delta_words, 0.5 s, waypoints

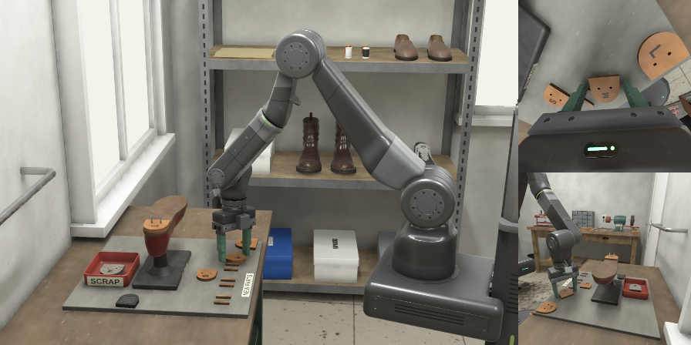R -64 786 1648, -1 99 -12, 75 8 66, 70. Camera 817, 0 32 95, 100 0 0

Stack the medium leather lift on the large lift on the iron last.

R right 0 tipaway 0 close 29
